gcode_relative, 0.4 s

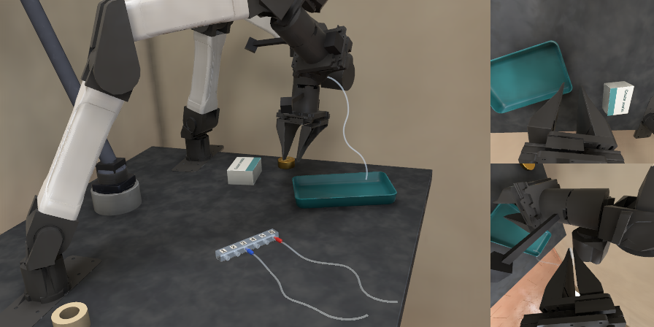R 414 127 248, 34 69 -63, 7 65 75, 5. L 355 123 86, -9 -16 -98, -98 20 6, 28. Camera 593 -820 447, -32 88 -36, 95 31 -7

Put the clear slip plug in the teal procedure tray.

T1 G91 G1 X3.8 Y44.7 Z2.0 A1.2 B-0.8 C2.3 S0.0
T2 G91 G1 X-4.4 Y86.9 Z3.9 A5.2 B-1.3 C12.2 S28.1
